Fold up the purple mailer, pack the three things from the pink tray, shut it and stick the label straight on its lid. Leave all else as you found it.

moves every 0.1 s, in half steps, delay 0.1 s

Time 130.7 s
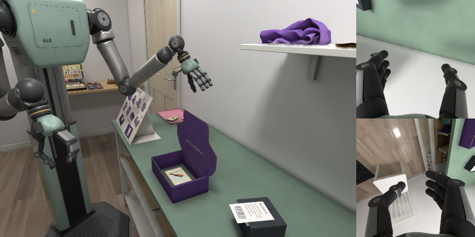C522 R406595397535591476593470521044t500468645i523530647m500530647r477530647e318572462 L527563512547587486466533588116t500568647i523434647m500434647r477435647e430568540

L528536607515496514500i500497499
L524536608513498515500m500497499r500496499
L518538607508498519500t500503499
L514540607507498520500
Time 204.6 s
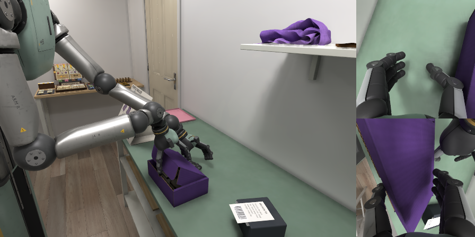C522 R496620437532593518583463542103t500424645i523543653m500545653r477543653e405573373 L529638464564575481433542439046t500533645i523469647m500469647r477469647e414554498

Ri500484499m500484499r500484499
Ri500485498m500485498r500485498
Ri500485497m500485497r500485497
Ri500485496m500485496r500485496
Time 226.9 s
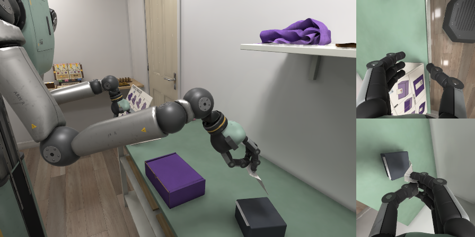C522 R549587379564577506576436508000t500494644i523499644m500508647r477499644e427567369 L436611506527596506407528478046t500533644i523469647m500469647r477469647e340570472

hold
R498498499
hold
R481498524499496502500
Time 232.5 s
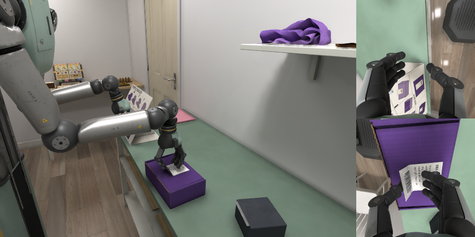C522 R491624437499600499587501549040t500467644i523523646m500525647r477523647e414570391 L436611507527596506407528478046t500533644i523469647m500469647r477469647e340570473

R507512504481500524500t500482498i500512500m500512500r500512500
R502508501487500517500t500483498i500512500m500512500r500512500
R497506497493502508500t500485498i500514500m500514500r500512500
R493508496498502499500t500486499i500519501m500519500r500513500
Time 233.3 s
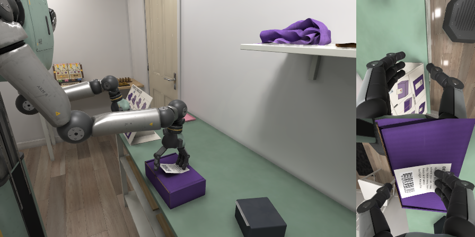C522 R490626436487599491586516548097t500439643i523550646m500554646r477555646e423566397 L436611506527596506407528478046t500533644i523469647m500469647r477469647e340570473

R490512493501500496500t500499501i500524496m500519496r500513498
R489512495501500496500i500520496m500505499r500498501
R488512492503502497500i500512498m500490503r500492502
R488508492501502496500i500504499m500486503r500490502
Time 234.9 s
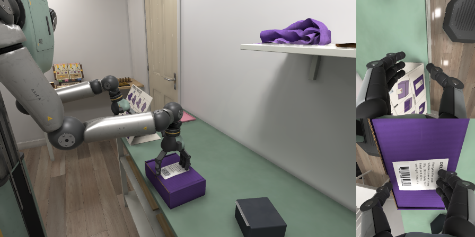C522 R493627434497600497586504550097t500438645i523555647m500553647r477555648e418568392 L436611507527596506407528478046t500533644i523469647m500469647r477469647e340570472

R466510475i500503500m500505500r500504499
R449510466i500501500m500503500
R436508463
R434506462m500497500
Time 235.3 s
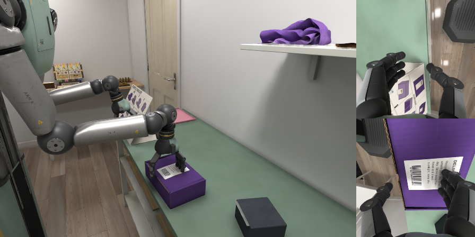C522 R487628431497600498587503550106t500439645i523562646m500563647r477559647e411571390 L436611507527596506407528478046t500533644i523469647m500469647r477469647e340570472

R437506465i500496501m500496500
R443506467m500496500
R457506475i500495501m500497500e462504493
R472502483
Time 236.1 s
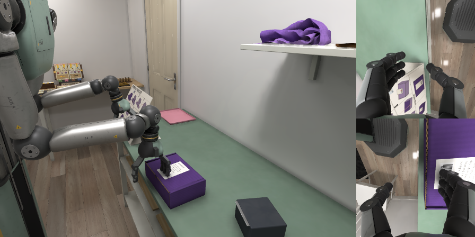C522 R474626424496600497587505550103t500439645i523558647m500559646r477560647e396573387 L436611507527596506407528478046t500533644i523469647m500469647r477469647e340570472

R574498559i500502500
R573506557i500502500
R548512537
R518514516
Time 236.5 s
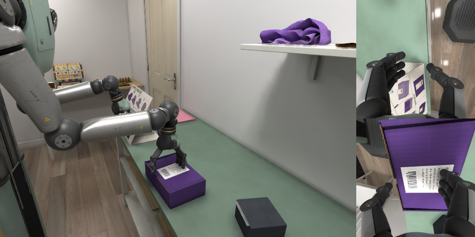C522 R489626437496600496587506550103t500439645i523559647m500560646r477560647e415569393 L436611507527596506407528478046t500533644i523469647m500469647r477469647e340570472

R496510501
R479510492i500504500
R462510481i500503500
R448508472
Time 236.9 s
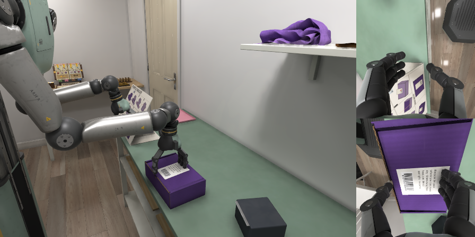C522 R489627437497600497587504549104t500439645i523563646m500561646r477560647e416569392 L436611506527596506407528478046t500533644i523469647m500469647r477469647e339570472

R437506465i500496501
R432506461i500495501m500498501
R436506463i500494501
R443506467i500494501m500497501
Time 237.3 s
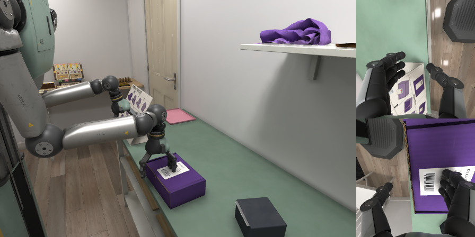C522 R477628430497600498587503550105t500439645i523563646m500562646r477561646e404572388 L436611507527596506407528478046t500533644i523469647m500469647r477469647e340570472

R455504474i500494501
R468500480m500496501
R484478489498500501500i500495501
R495452494i500496501e488496528
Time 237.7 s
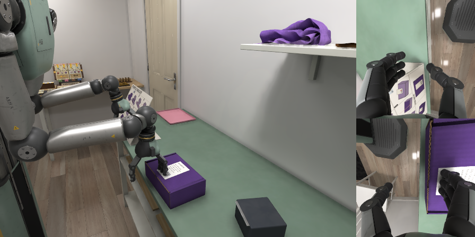C522 R469628426497600497587504549104t500439645i523560646m500561647r477560647e395573385 L436611507527596506407528478046t500533644i523469647m500469647r477469647e340570472

R507438490501504496500i500501500m500500499e491496531
R521436479503508490500e494496521
R537434467507510483500i500503500m500502500
R550432456509512478500
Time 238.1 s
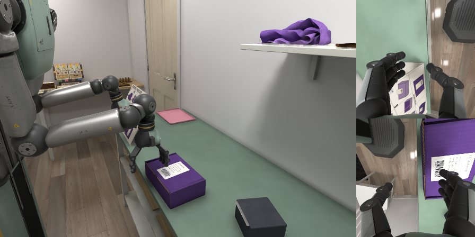C522 R471616423500600498588500547102t500438645i523558647m500559647r477560647e392573390 L436611507527596506407528478046t500533644i523469647m500469647r477469647e340570472

R559434448509516476500m500501500
R564434446510518474500
R566434446512518472500
R566432446510518472500
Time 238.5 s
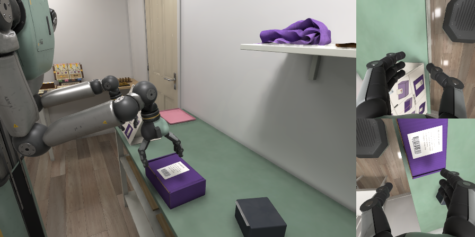C522 R485602413519598505591481536104t500439645i523560647m500560647r477560647e394573390 L436611507527596506407528478046t500533644i523469647m500469647r477469647e340570472

R563434448510518472500
R558438450510516474500
R536460469507510483500
R512486489
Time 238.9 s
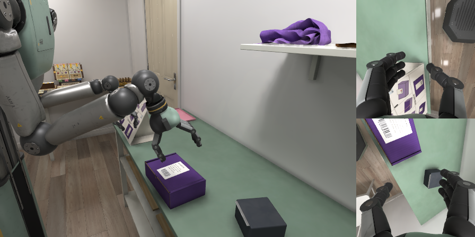C522 R501586401541591509589458520104t500439645i523560647m500560647r477560647e398572391 L436611507527596506407528478046t500533644i523469647m500469647r477469647e340570472

hold
R496500499498500499500
hold
hold
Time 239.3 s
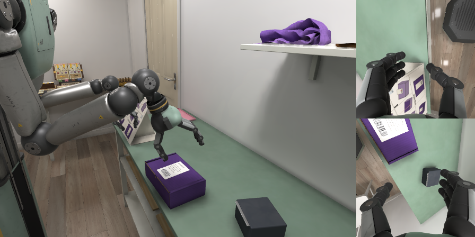C522 R501586400542591509588458519104t500439645i523560647m500560647r477560647e399572391 L436611507527596506407528478046t500533644i523469647m500469647r477469647e340570472

hold
hold
hold
R498500499
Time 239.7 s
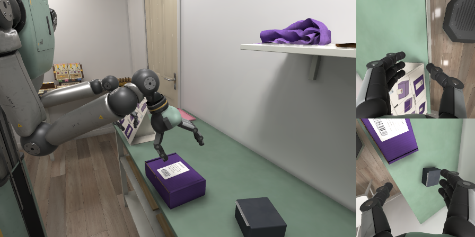C522 R501586400542591509588458520104t500439645i523560647m500560647r477560647e399572391 L436611507527596506407528478046t500533644i523469647m500469647r477469647e340570472

hold
hold
hold
hold
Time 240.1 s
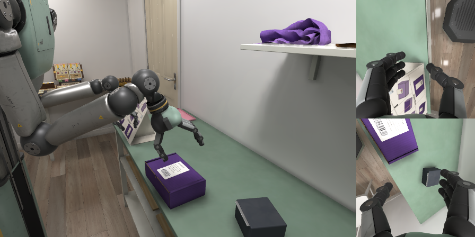C522 R502586400541591509588458520104t500439645i523560647m500560647r477560647e399572391 L436611507527596506407528478046t500533644i523469647m500469647r477469647e340570472

done
